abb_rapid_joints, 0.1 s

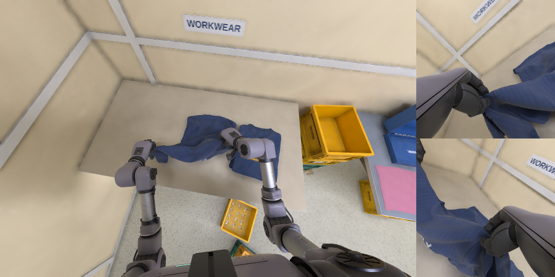R joints -1 5 111 -156 71 164, 455 -112 191, 4 14 -99, 94 34 9, 0, tips 16 45 121, 21 59 125, 5 60 126, -11 53 122, -29 53 109. L joints -11 0 121 5 -56 -9, 459 256 191, 29 0 -96, -95 13 -29, 0, tips 15 -49 121, 22 -60 126, 5 -58 125, -11 -53 122, -29 -54 109. Torso joints 679. Base. Camera 216 -6 886, 36 -4 -93, -11 -99 0
T_ROB_R: MoveAbsJ [-1.3,5.4,111.5,-156.3,71.3,164.4], vmax, fine, tool0;
T_ROB_R: g_MoveTo 0.0;
T_ROB_R: Set_thumb [15.8,45.4,121.1];
T_ROB_R: Set_index [21.5,59.0,125.4];
T_ROB_R: Set_middle [5.0,60.1,125.9];
T_ROB_R: Set_ring [-11.3,53.1,122.1];
T_ROB_R: Set_little [-29.4,53.4,109.2];
T_ROB_L: MoveAbsJ [-11.4,-0.3,121.1,5.1,-56.1,-8.9], vmax, fine, tool0;
T_ROB_L: g_MoveTo 0.0;
T_ROB_L: Set_thumb [15.2,-49.0,120.7];
T_ROB_L: Set_index [21.6,-60.3,125.8];
T_ROB_L: Set_middle [5.0,-58.3,125.1];
T_ROB_L: Set_ring [-11.3,-53.0,121.6];
T_ROB_L: Set_little [-29.4,-53.6,109.1];
Set_torso [678.6];
Set_base [0.0,0.0,0.0];

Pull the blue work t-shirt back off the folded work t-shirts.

T_ROB_R: MoveAbsJ [-0.3,6.7,113.7,-155.1,70.9,164.5], vmax, fine, tool0;
T_ROB_R: Set_thumb [21.6,77.9,100.2];
T_ROB_R: Set_index [19.5,34.7,114.0];
T_ROB_R: Set_middle [5.0,44.9,118.5];
T_ROB_R: Set_ring [-11.4,52.0,121.8];
T_ROB_R: Set_little [-29.8,54.2,109.3];
T_ROB_L: MoveAbsJ [-9.2,0.2,122.4,5.2,-59.1,-8.2], vmax, fine, tool0;
T_ROB_L: Set_thumb [21.6,-79.9,99.2];
T_ROB_L: Set_index [19.5,-34.6,114.4];
T_ROB_L: Set_middle [5.0,-45.3,118.9];
T_ROB_L: Set_ring [-11.4,-53.3,121.5];
T_ROB_L: Set_little [-29.6,-53.5,109.2];
Set_base [-0.2,0.1,0.0];
